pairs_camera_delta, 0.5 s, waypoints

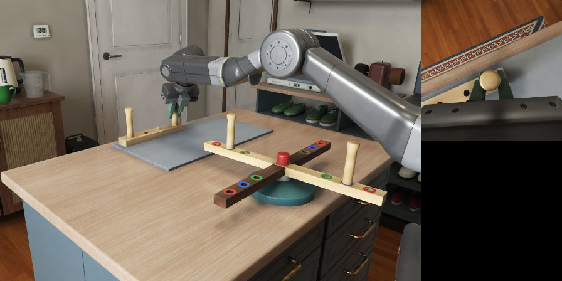R -122 -90 1234, -27 64 72, 88 -13 45, 18. Base. Camera 397, 3 -94 -33

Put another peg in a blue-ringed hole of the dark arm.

position x=+20 y=-38 z=-68 rotation rx=+0.1 ry=-0.5 rz=-0.1 grip=-18
